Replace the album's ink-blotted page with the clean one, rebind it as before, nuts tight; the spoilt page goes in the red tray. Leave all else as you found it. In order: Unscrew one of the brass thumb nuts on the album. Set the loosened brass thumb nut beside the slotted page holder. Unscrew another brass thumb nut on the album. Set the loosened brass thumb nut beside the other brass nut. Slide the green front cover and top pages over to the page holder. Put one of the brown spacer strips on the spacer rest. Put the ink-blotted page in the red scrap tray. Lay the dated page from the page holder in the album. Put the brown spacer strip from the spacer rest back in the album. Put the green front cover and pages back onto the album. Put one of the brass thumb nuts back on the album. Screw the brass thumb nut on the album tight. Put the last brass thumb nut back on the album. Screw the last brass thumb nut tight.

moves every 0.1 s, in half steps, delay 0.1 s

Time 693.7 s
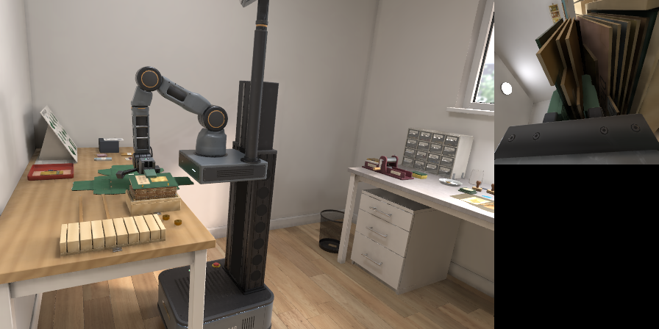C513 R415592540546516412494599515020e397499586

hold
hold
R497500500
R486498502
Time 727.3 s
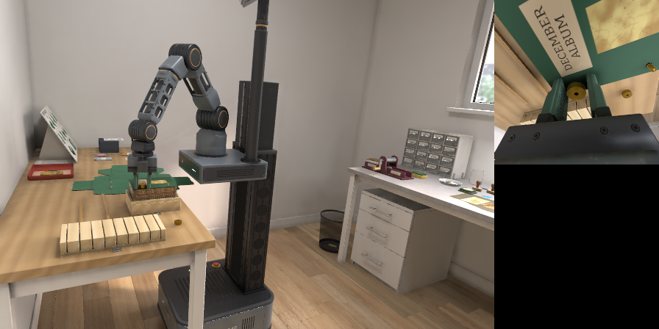C513 R413593520500600500588500547030e437477568

R500500500500388500500
R499500502500386500500
R499500502502386501500
R500498500502386501500
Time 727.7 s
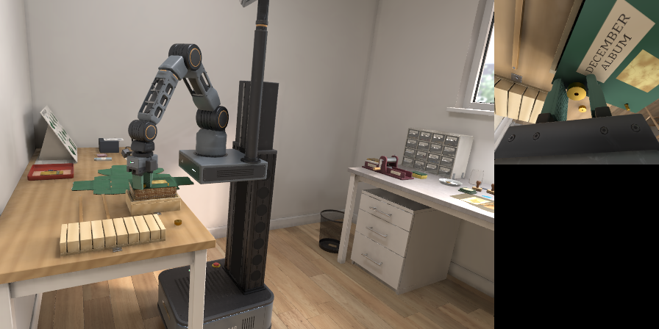C513 R413593520500600500525500597030e437477568

R501498498500386500500
R500500500500386500500
R499500502500386500500
R500500500500386500500
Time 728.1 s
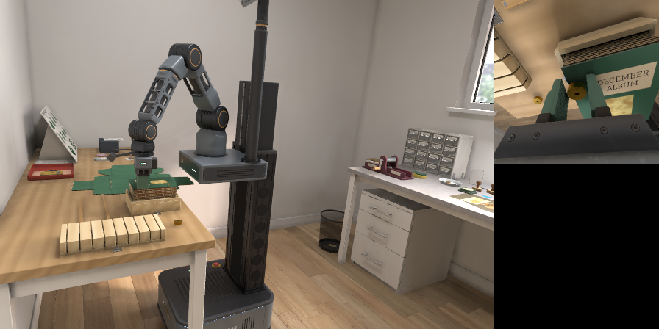C513 R413593520500600500444500583030e437476568

R500500500500388500500
R500500500502386501500
R500500500502386501500
R500500500500386500500
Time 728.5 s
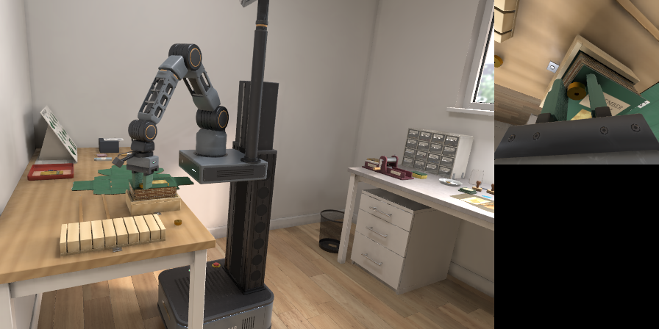C513 R413593520500600500401500515030e437477568

R500500500500388500500
R500500500500388500500
R500500500500386500500
R499500502500386500500
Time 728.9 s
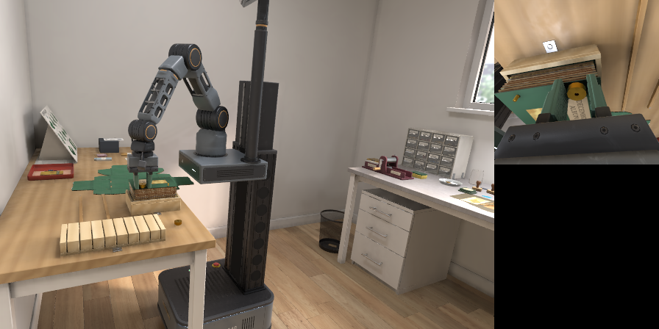C513 R413593520500600500422500437030e437477568

R499500502500386500500
R500500500499388502500
R500500500500386503500
R500500500502386501500
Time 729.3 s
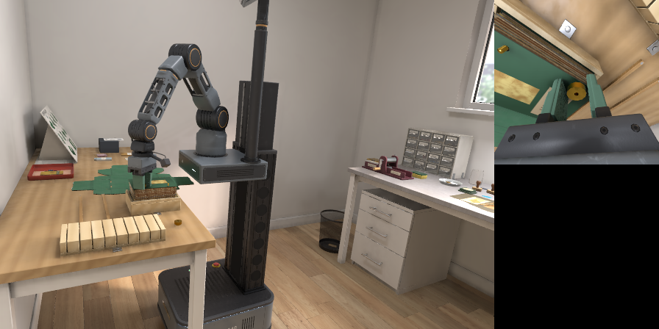C513 R413593520500600500494500400030e437476568

R500500500500386500500
R500500500500388500500
R500498500500394500470
R500498500500430500500
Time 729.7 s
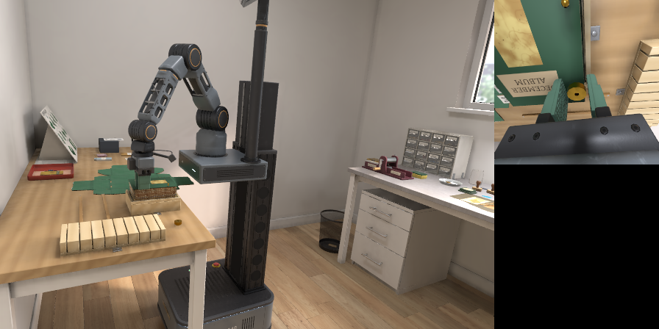C513 R413593520500600500569500427030e437477568

R500500500500470500500
R500500500500492500500
R500500500
hold
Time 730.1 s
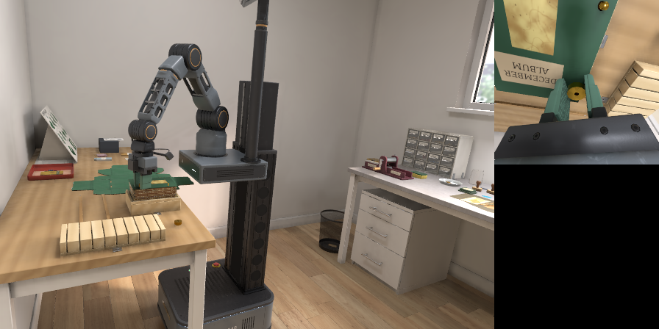C513 R413593520500600500578500437024e437476568

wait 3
R500500500500546500500
R500500500500592500500
R500500500500612500500
R500500500500614500500
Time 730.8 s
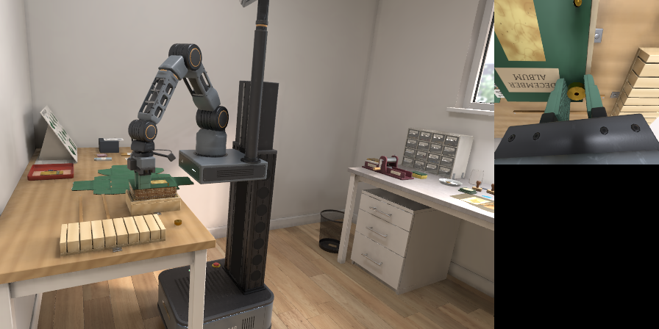C513 R413593520500600500545500411024e437477568

R500500500500614500500
R500500500498614499500
R500500500498614499500
R500500500498614499500
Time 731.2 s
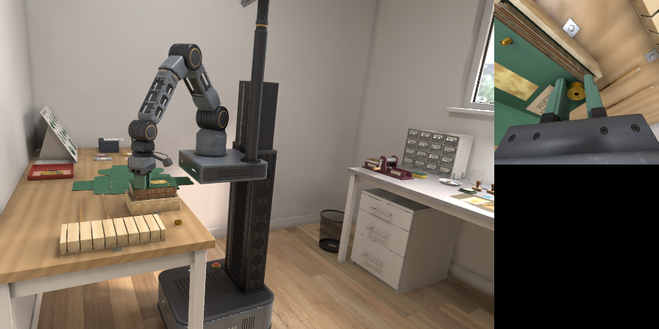C513 R413593520500600501464500407024e437477568

R500500500498614499500
R500500500500614500500
R500500500500614500500
R500500500500616500500
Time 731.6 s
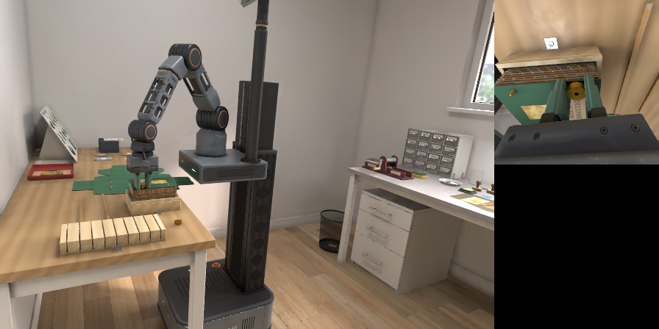C513 R413593520500600501407500464024e437477568

R500500500500614500500
R500500500500614500500
R500500500499614502500
R500500500499614502500
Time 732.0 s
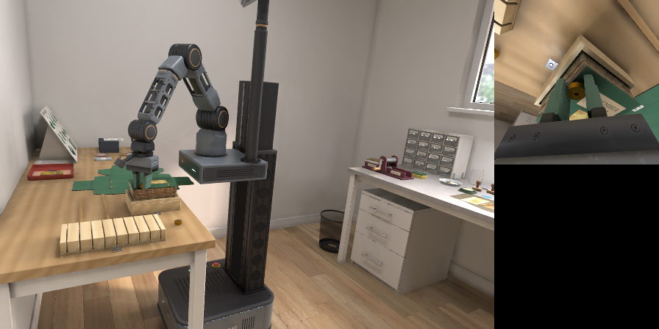C513 R413593520500600501411500546024e437477568

R500500500498614499500
R500500500498614499500
R500500500498614499500
R500500500498614499500
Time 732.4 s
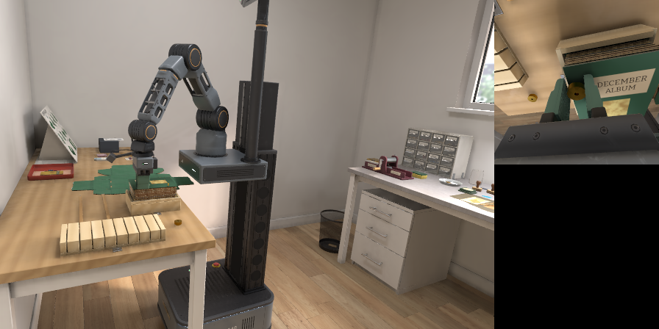C513 R413593520500600501474499597024e437477568

R500500500498614499500
R500500500498614499500
R500500500497616500500
R500500500499616502500
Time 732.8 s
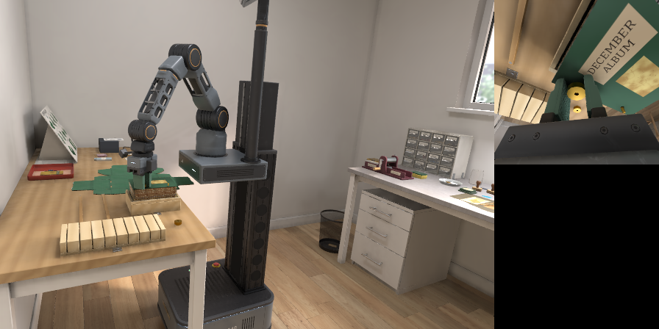C513 R413593520500600501554499584024e437477568

R500500500499614502500
R500500500499614502500
R500500500497614500500
R500500500497606500510
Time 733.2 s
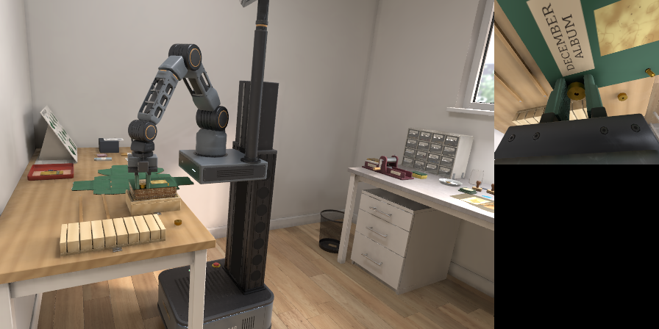C513 R413593520500600501599500515024e437477568

R500500500500566500507
R500500500500526500500
hold
hold
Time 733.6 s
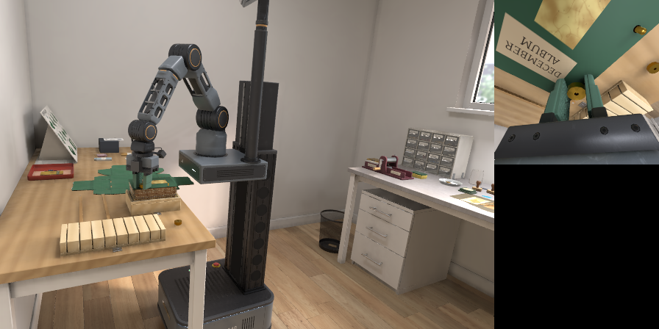C513 R413593520500600500597500475032e437477568

hold
R500500500500492500500
R500500500500454500500
R500500500500412500500
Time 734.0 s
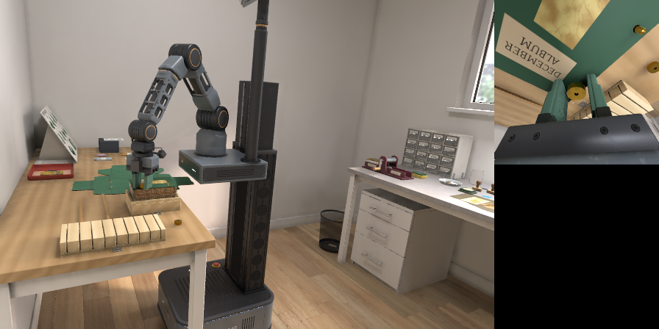C513 R413593520500600500598500480031e437477568

R500500500502390501500
R500500500502386501500
R500500500500386500500
R500500500500386500500
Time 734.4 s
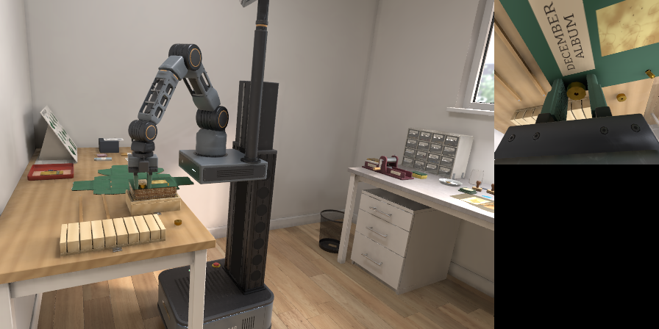C513 R413593520500600501583500556031e437477567

R499500502500386500500
R500500500500388500500
R500500500500388500500
R500500500500386500500
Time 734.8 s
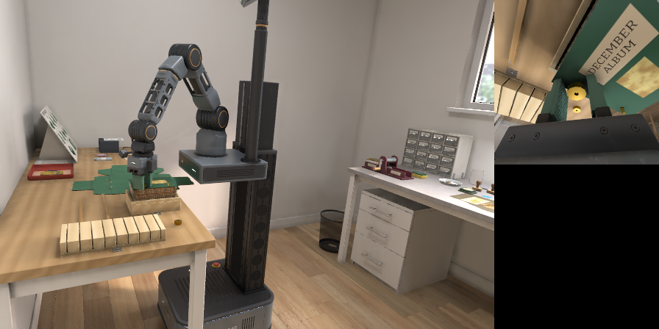C513 R413593520500600500515500599031e437477568

R500500500502386501500
R499500502502386501500
R500500500500386500500
R500500500500386500500
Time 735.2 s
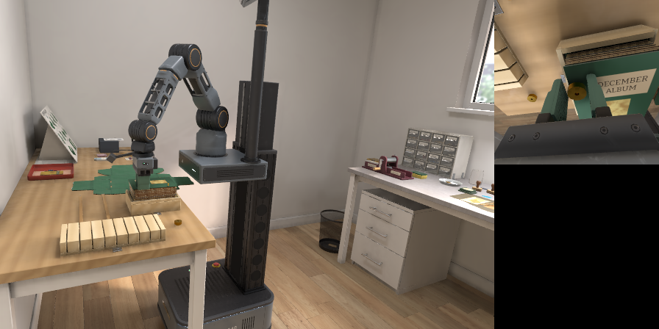C513 R413593520500600500436499577030e437477568

R500500500500388500500
R500500500500388500500
R499500502500386500500
R499500502502386501500
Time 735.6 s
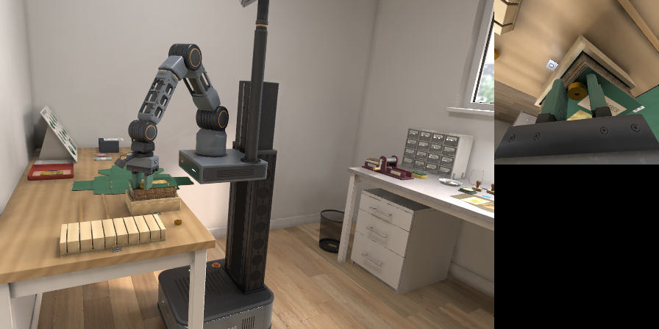C513 R413593520500600500400500505031e437477568

R500500500502386501500
R501500498500386500500
R500500500500386500500
R499500502500388500500
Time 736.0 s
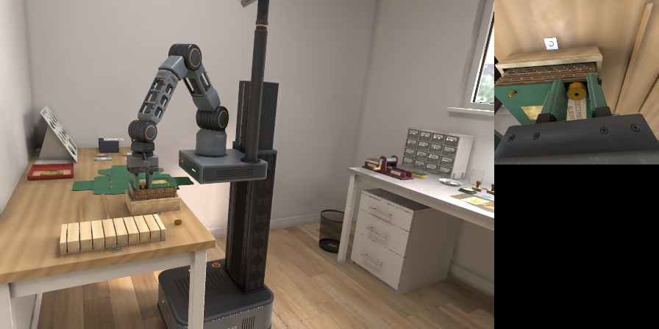C513 R413593520500600500429500429031e437477567

R500500500500388500500
R500500500500386500500
R500500500499386502500
R500500500499388502500
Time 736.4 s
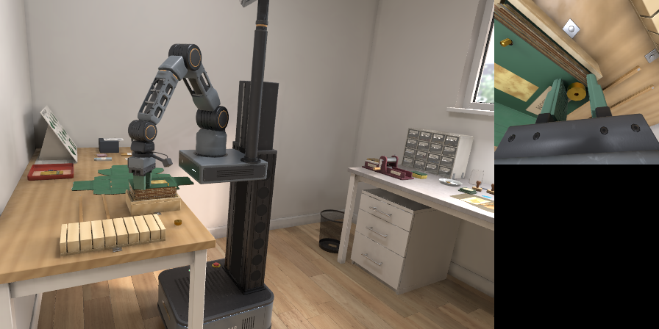C513 R413593520500600500505500400031e437477568

R500500500500386500500
R500500500502394501469
R499500502500430500500
R500500500500468500500
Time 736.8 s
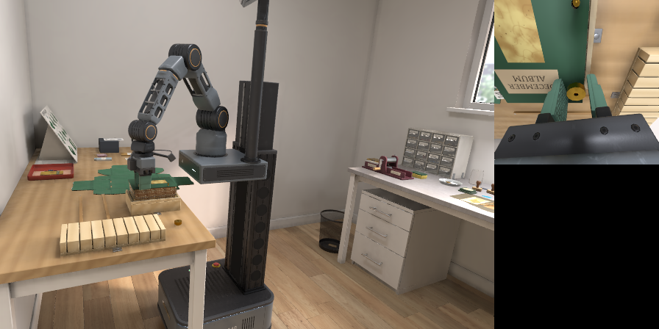C513 R413593520500600500573501432030e437477568

hold
hold
hold
hold
R500500500500546500500
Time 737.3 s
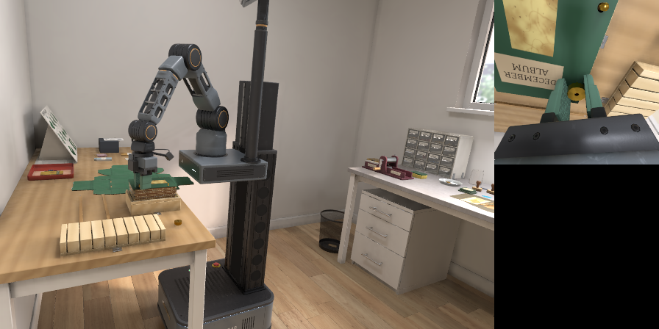C513 R413593520500600500578500437023e437477568

R500500500500592500500
R500500500500612500500
R500500500500612500500
R500500500500612500500
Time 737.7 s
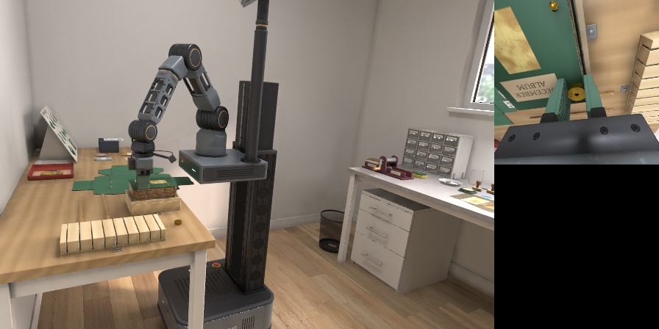C513 R413593520500600500526501403023e437477567

R499500502498612499500
R499500502498612499500
R500500500500614500500
R500500500500614500500
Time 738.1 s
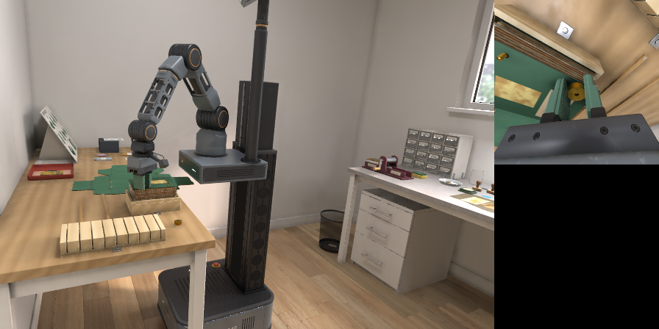C513 R413593520500600500447500415023e437477567

R500500500500614500500
R500500500500614500500
R500500500497612500500
R500500500497612500500
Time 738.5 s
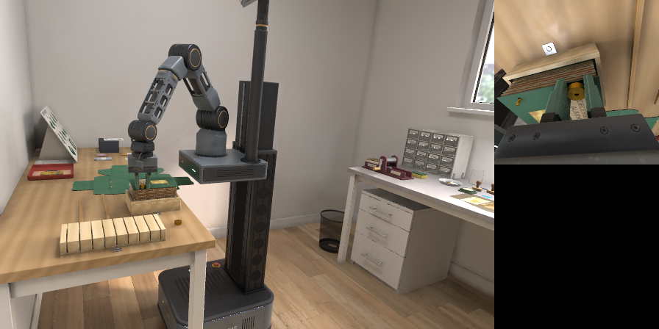C513 R413593520500600501402500482023e437477567

R502500501500612500500
R502500501498614499500
R502500501498614499500
R500500500498614499500
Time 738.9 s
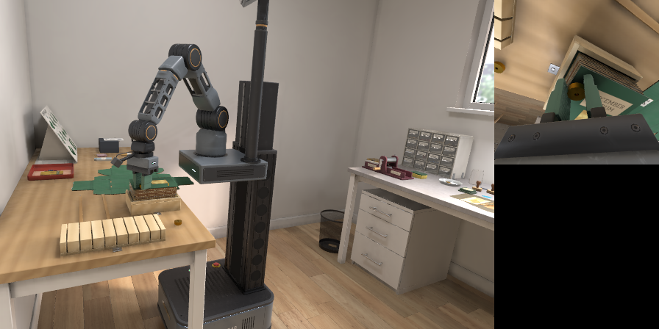C513 R413593520499600500420499560023e437477567

R500500500498614499500
R500500500498614499500
R500500500498612499500
R500500500498612499500
